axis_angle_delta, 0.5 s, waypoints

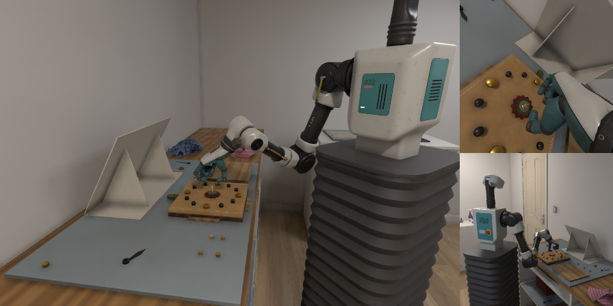R 409 -347 81, 2 -1 -100, 85 -53 2, 21, tips 16 21 107, 17 72 107, 6 43 74, -10 40 66, -21 39 60. Base. Camera 775 398 434, -49 -82 -28, -86 51 0

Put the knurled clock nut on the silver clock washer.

position: 1.2 -17.0 0.4; rotation: 0.81 0.58 0.09 21.1; gripper: 2.3; thumb: 0.0 -0.1 0.0; index: -0.1 0.1 0.1; middle: 0.0 0.0 0.0; ring: 0.0 0.0 -0.1; little: -0.1 0.0 -0.1
base: 0.0 0.0 0.0
